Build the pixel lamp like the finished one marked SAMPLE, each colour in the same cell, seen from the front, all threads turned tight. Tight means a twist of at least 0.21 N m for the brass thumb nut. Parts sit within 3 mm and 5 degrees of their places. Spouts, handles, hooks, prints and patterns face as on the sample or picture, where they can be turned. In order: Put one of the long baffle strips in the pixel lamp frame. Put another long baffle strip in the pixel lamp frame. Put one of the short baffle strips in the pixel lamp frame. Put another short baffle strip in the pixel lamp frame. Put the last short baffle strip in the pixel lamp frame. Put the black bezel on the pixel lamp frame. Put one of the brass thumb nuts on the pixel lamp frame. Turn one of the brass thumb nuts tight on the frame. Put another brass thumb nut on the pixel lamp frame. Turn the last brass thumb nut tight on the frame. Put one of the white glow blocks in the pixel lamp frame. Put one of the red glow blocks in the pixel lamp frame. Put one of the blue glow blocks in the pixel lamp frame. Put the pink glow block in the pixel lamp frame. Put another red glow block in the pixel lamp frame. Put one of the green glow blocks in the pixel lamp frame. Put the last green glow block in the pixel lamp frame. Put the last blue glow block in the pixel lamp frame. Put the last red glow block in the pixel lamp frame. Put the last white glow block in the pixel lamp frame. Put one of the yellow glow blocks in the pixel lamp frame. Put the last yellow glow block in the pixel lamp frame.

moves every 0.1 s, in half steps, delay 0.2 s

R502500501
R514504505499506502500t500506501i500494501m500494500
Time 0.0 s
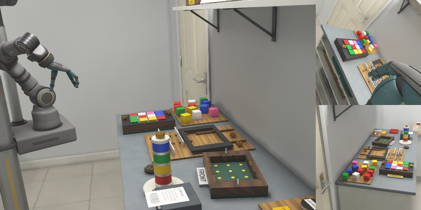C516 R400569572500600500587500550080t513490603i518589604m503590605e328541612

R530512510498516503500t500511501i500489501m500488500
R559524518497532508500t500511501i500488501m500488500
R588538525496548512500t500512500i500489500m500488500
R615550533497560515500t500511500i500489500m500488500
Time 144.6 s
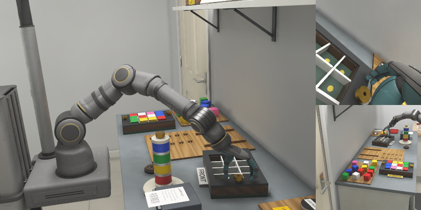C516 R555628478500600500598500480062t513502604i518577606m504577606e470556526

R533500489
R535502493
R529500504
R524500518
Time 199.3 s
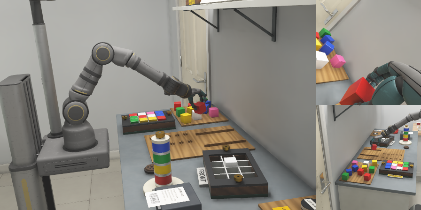C516 R542610614531592524572460556037t513513605i518563605m503563605e442539583

R542502352496524505500
R544504353495530506500
R545504354495534506500
R544506353495538506500
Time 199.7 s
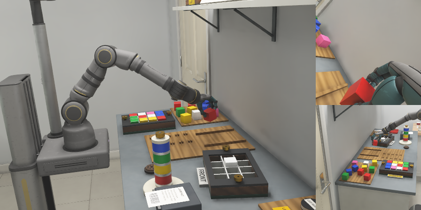C516 R550611588532593521578462549037t512513604i518563605m503563605e447541577

R544506353497540508500
R542506355496542509500
R542508355497542510500
R542508355497542510500
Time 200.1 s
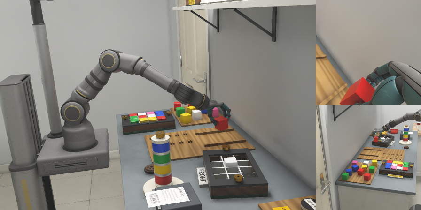C516 R558612561531594511589467531037t512513604i518563605m503563605e453546572

R542508359498540509500e549566474
R539510370497536508500
R531520401498528506500
R520530435498518503500
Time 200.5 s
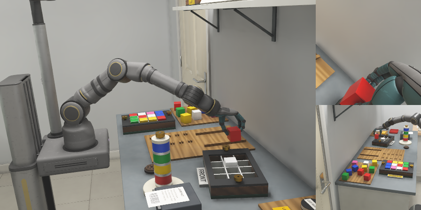C516 R565614535526597503596474507037t512513604i518563605m503563605e460555567

R511526468500510500500
R504514488
hold
hold
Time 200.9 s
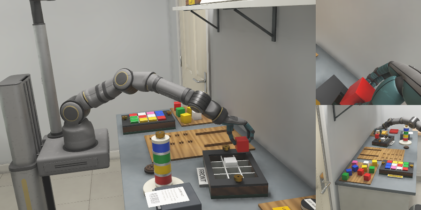C516 R568619524524597499597476497037t512513604i518563605m503563605e466565562

hold
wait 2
R500498503
hold
hold
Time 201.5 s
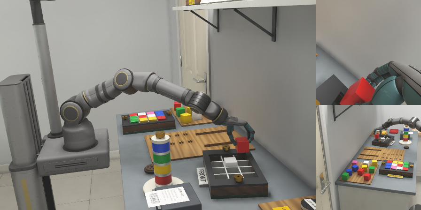C516 R568619524524597499597476497037t512513604i518563605m503563605e466566562

hold
R496504499500500503500
R493512500501500506500
R494526501502500507500
R496534502
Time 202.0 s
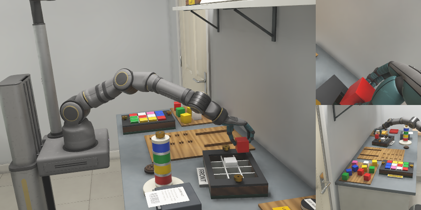C516 R568619524524597499597476497037t512513604i518563605m503563605e466566563

R499540502
R498542499
R500540500
R500536500
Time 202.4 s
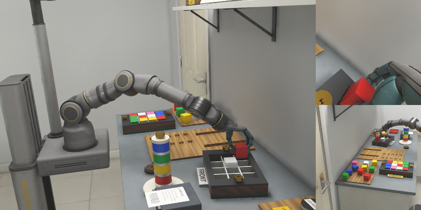C516 R568625524521598500598479497037t512513604i518563605m503563605e467567562

R500522500
hold
hold
hold
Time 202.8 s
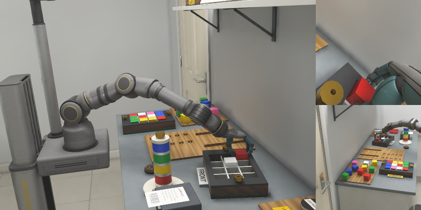C516 R568631524521598500598479497037t512513604i518563605m503563605e467570561

Rt501511499i500493499m501497500
Rt500504500i500498500m500499500
R500496500t500499500i500501500m500501500
R500494500t500499500i500501500
R500486500t500498500i500502500m500502500
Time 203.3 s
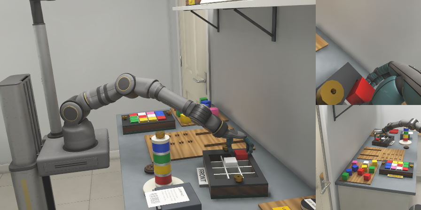C516 R568631524521598500598479497038t512512605i518563606m503564605e468570561

R500478500t500498500i500502500m500503500
R500462500t500495500i500507500m500506500
R500452500t500491500i500511500m500511500
R499450502i500510500
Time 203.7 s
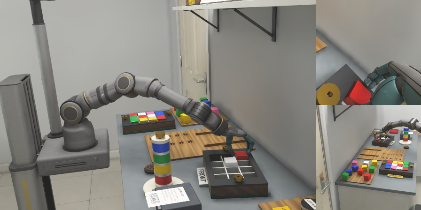C516 R568629524521598500598479497043t512510605i518565606m503566605e467569561

R499460502
R500476500
Rt501499500
hold
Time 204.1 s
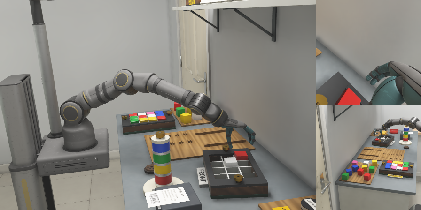C516 R568621525521598500598479497061t512502605i518576606m503576605e466566562

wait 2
B500503500
B500511500
B500523500
B500536500
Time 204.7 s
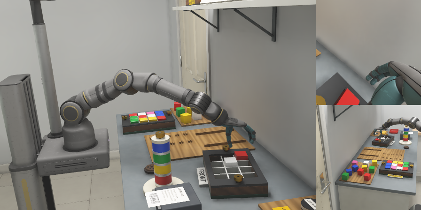C516 R568620524521598501598479497062t513502605i518576606m503577605e466566562

B500547500
B500557500
B500564500
B500568501
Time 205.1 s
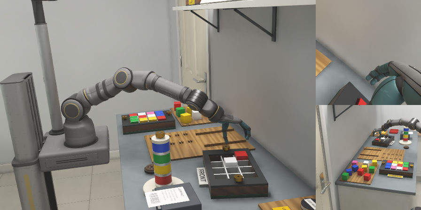C516 R566620537521598501598479497062t513502605i518576606m503577605e464566575

B500570501
B500569500
B500567500
B500561500
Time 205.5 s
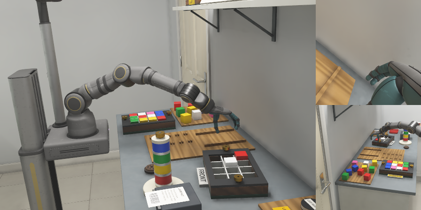C516 R562620564521598501598479497062t513502605i518576606m503577605e460566602

B500553500
B500543500
B500532500
B500520500
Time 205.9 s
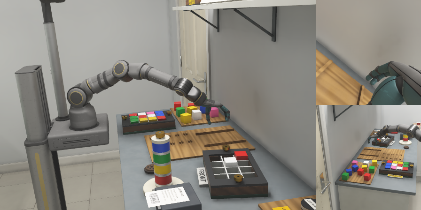C516 R558620590521598500598479497062t513502605i518576606m503577605e456566627

hold
hold
hold
hold
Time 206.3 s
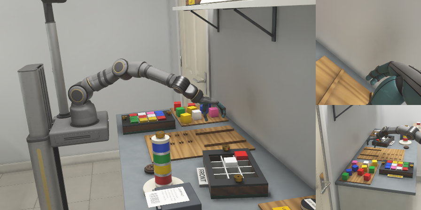C516 R556620599521598500598479497062t513502605i518576606m503577605e455566636

hold
R501498518498496499500
R500500540497492500500
R503498577496486499500
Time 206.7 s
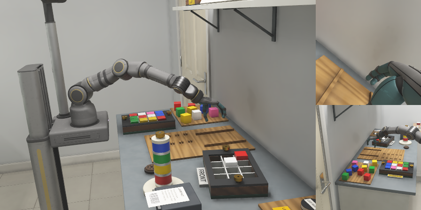C516 R556620598521598500598479497062t513502605i518576606m503577605e455566636

R503498604493482500500
R505498628491478498500
R504500642491474498500
R506500651491472498500
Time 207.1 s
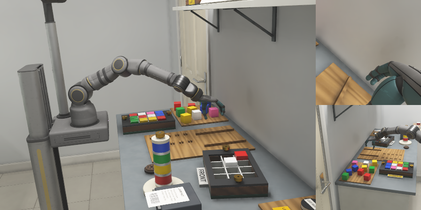C516 R557620609522598499598478504062t513502605i518576606m503577605e454562641

R504500652491472496500e487482558
R506498651491474496500
R506498651491474496500
R506498651492472497500
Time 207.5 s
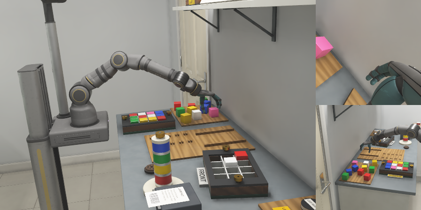C516 R558620635523597497595478521062t513502605i518576606m503577605e451557650

R506498651491472496500
R504500650492472494500
R504500650492472494500
R504500650492472494500
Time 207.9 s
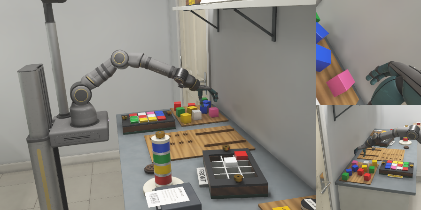C516 R559620662526596496590477538062t513502605i518576606m503577605e450557660

R505500648492474494500e506542556
R505508638495476494500e508550553
R504518622496478495500
R504532582498484496500
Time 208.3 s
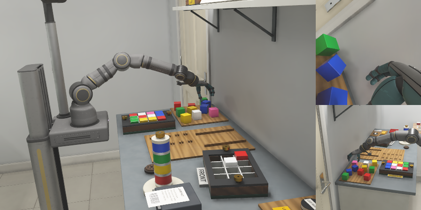C516 R560620689531595495581476554062t513502605i518576606m503577605e450562669

R502538544
R501530513
hold
R500502497
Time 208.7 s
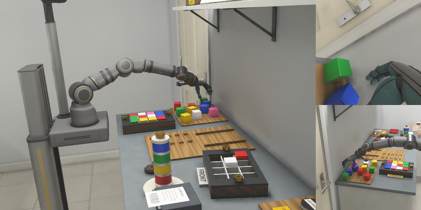C516 R561625706533594497574476563062t513502605i518576606m503577605e452571675

hold
hold
hold
hold
R501498496
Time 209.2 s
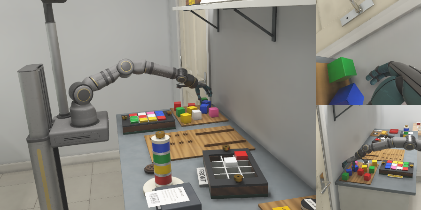C516 R561627707533594497574476563062t513502605i518576606m503577605e452571675

hold
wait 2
R500514497498498499500t500502500i500499500m500497500
R501530496t500504500i500497500m500495500
R501540496
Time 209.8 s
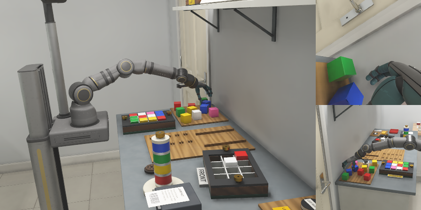C516 R561627706533594497574476562062t513502605i518576606m503577605e452571674

R501536498500498500500t500504500i500497500m500495500
R500522500t500504500i500497500m500495500
Ri500496500m500495500
R500500497t500504500m500495500
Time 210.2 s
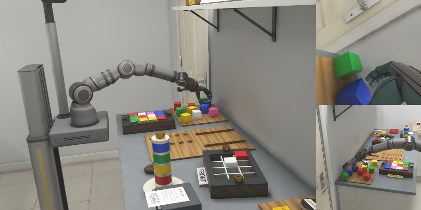C516 R561633706534594497573476564055t513505605i518574606m503572605e453573674

Rt500504500i500496500m500495500
Ri500496500m500495500
Rt500504500i500496500m500495500
Rt500504500i500495500m500499500
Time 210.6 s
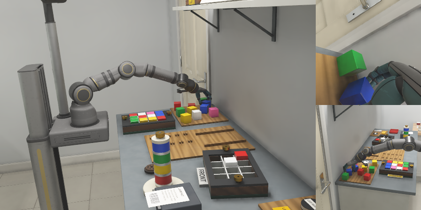C516 R561634706534594497573476564045t513509605i518570606m503565605e454574673

Rt499499500i500495500
Ri500494500
Ri500494500
Rt500505499i500498499m500498499
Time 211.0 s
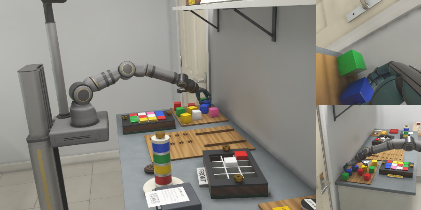C516 R561634706534594497573476564040t513511605i518564606m503564606e454574673

Rt501512499i500496499m500496499
Rt502517498i500494498m500495499
Ri500492498
R500490500t501515498i500491498m500494499
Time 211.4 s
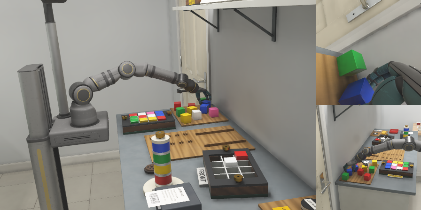C516 R561634706534594497573476564039t512511604i518562605m503563605e454574673

R500478500
R500460500
R500444497
R500428497
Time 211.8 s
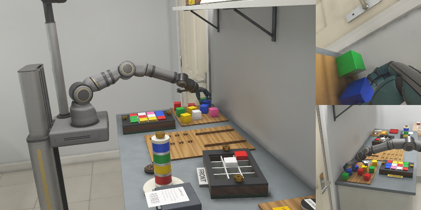C516 R561633706534594497573476564037t513512605i518561605m503562605e454573673

R500420497
R500428500
R500446500
R501470498
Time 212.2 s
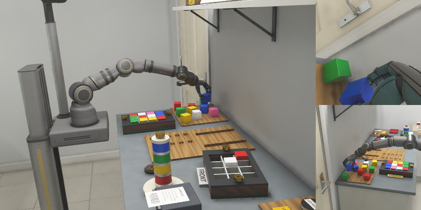C516 R561622706534594497573476564037t513512605i518561605m503562605e452570674

hold
R500496497
hold
hold
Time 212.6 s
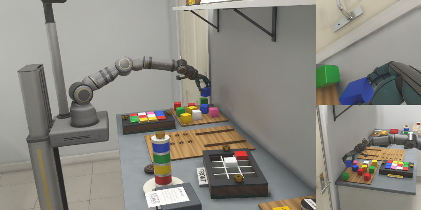C516 R561615706534594497573476564037t513512605i518561605m503562605e451568674

B500499500
B500492500
B500479500
B500464501
B500451501
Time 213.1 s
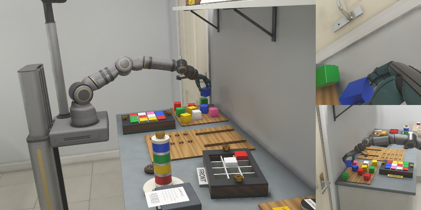C516 R561615706534594497573476564037t513512605i518561605m503562605e451568673

B500442501
B500437501
B500436501
B499439501
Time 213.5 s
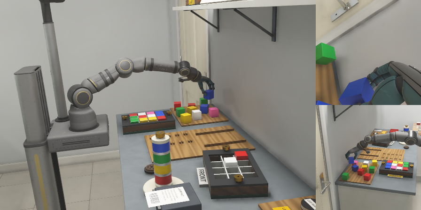C516 R564615688534594497573476564037t513512605i518561605m503562605e454568655

B499447501
B500459500
B500473500
B500488500
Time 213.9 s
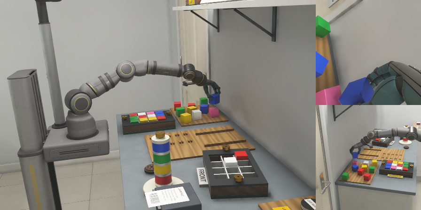C516 R567615663534594497573476564037t513512605i518561605m503562605e457568631

hold
hold
hold
hold
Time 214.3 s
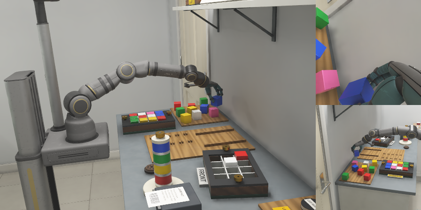C516 R568615657534594497573476564037t513512605i518561605m503562605e459568624

hold
hold
R499498482500502500500
R497498460500506500500
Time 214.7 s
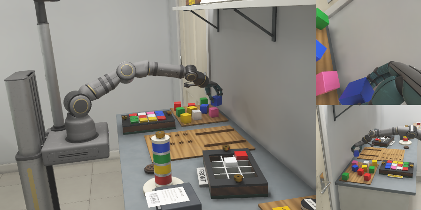C516 R568615657534594497573476564037t513512605i518561605m503562605e459568624

R495498426500512500500
R492498400500516500500
R490498376500520500500
R488498362500522500500
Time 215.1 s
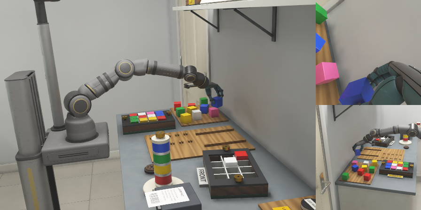C516 R568615649534594495576476561037t513512605i518561605m503562605e458565623

R487498356500524500500
R486498353500524500500e488466456
R488498352499524502500t502515498i499492499m501494498
R488500352499524502500
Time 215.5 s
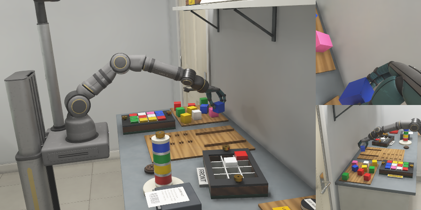C516 R566615625533594491583475550037t513512605i518561605m503562605e455556615

R489500353500524500500
R489500353500524500500
R489498353500524500500
R488498354499524502500
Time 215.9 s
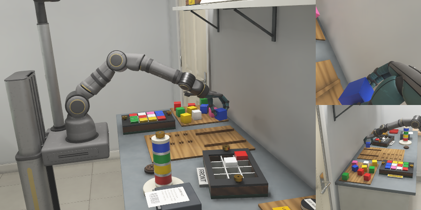C516 R564615599531594486589475537037t514512605i517561605m504562605e453552607

R488498354500524500500e509508464
R488498354500524500500
R488500354500524500500
R489498353500526500500t499515497
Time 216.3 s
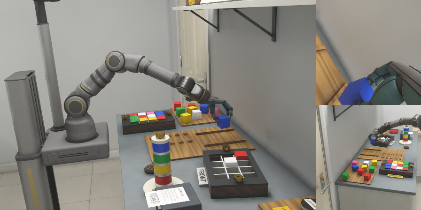C516 R561614573529594482594476524037t514512605i517561605m504562605e454551599

R488500354500526500500
R490500356500524500500
R490502366500522500500
R492508380498520499500
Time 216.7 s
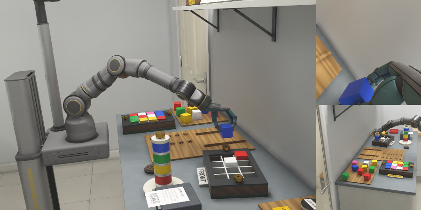C516 R559615546525594478597476509037t514512604i517561605m504562605e457555591

R494518414498514499500
R496526448498508499500
R498520479
R499510494500502500500
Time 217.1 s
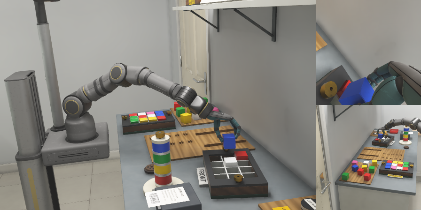C516 R558617526523594475597476498037t513512604i517561605m504562605e459563582

hold
hold
hold
hold
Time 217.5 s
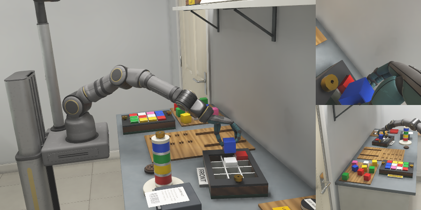C516 R557619525523594475597476497037t513512604i517561605m504562605e460564580

hold
hold
R500498503
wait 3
R497504500500498503500
R494512501502496504500
R493522500501494506500
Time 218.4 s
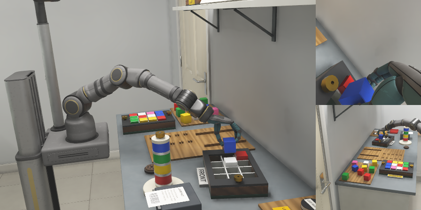C516 R558619525523594475597476497037t513512604i517561605m504562605e460564581

R493528500
R497534500500498503500
R499536502
R500534500
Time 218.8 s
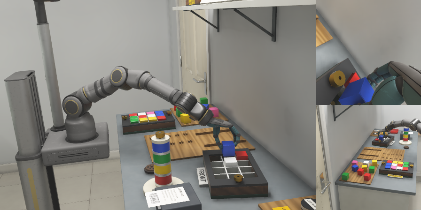C516 R556623525521595476598479500037t513512604i517561605m504562605e460565580

R500530500
R498520499
hold
hold
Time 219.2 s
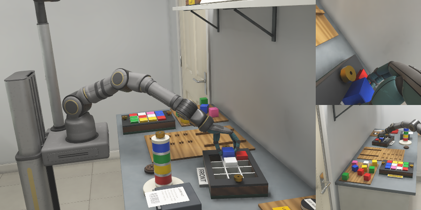C516 R556629525520595476598479500037t513512604i517561605m504562605e461567579

hold
Rt500508499i500496499m500497499
R500498500t500501500i500500501m500499500
R500496500t500499500i500501500m500501500
R502494501t500499500i500502500m500502500
R500480503t500498500i500503500m500503500e503496510
